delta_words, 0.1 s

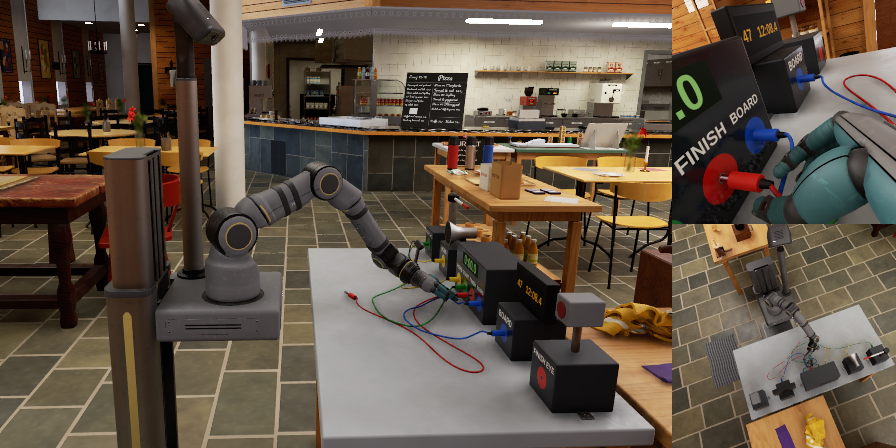R 323 544 1478, 87 49 6, 6 0 -100, 11, tips 13 23 105, 13 56 106, 5 37 62. Base. Camera 588, 0 23 97, 100 -2 0

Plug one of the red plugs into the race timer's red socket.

R right 1 down 1 tipaway 0 close 9t500505500i501494500m500500500 B500500500
